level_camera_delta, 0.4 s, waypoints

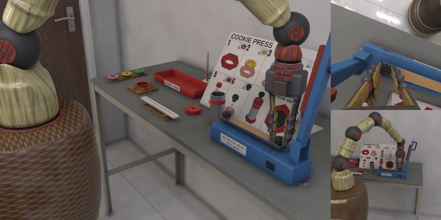R 290 459 856, 1 100 0, -83 0 56, 25. Base. Camera 1385, -1 40 91, 100 3 0

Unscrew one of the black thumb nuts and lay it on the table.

R500500500499404500492 B500500500
